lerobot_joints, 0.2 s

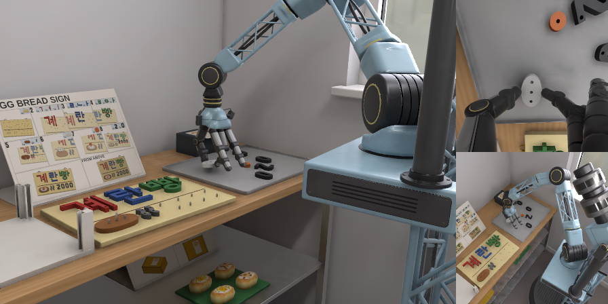R joints 47 51 47 104 -50 48 -145, 697 -156 46, -1 0 -100, -98 18 0, 38, tips 0 -33 176, 30 114 166, 0 29 178, -30 110 169. Torso joints 531. Camera -266 1140 490, 55 -80 -25, -82 -58 3
{"j1.pos": 47.2, "j2.pos": 50.8, "j3.pos": 46.6, "j4.pos": 104.5, "j5.pos": -49.8, "j6.pos": 48.0, "j7.pos": -144.7, "grip.pos": 25, "thumb_x.pos": 0.0, "thumb_y.pos": -32.8, "thumb_z.pos": 175.6, "index_x.pos": 30.3, "index_y.pos": 114.2, "index_z.pos": 165.9, "middle_x.pos": 0.0, "middle_y.pos": 28.6, "middle_z.pos": 177.9, "ring_x.pos": -30.3, "ring_y.pos": 110.2, "ring_z.pos": 168.7, "t1.pos": 531.1}

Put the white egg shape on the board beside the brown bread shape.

{"j1.pos": 46.4, "j2.pos": 47.5, "j3.pos": 48.7, "j4.pos": 106.5, "j5.pos": -47.4, "j6.pos": 49.3, "j7.pos": -143.1, "grip.pos": 15, "thumb_x.pos": 0.0, "thumb_y.pos": -29.1, "thumb_z.pos": 174.9, "index_x.pos": 30.3, "index_y.pos": 116.3, "index_z.pos": 164.7, "middle_x.pos": 0.0, "middle_y.pos": 23.5, "middle_z.pos": 176.8, "ring_x.pos": -30.3, "ring_y.pos": 115.5, "ring_z.pos": 164.0, "t1.pos": 531.1}
